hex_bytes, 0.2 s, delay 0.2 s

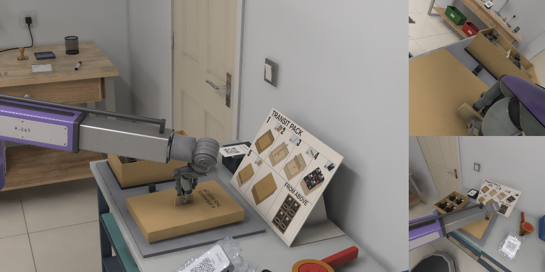R -48 873 1536, -1 100 -1, -46 0 89, 0, tips 15 40 121, 23 56 122, 4 55 122, -8 29 71, -16 31 62. Base. Camera 945, 1 40 92, 100 -2 0

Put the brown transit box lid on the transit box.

7F28B16318207959F7FFF8008008008008008008008008008017FC7F18058067F3800800800
